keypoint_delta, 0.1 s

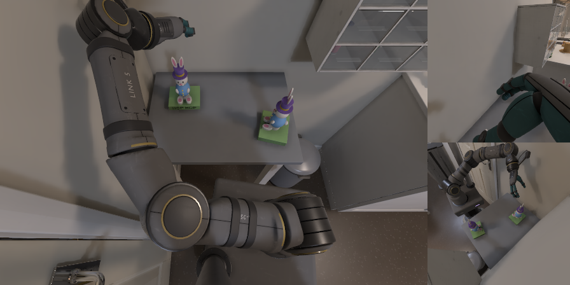R -109 324 469, -20 70 68, 97 2 26, 70, tips 12 -2 105, 18 81 105, 4 81 105. Base. Camera 635, 0 90 44, 100 0 0

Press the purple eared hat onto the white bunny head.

R501494499495501499504501501t500500500i500500500m500500500
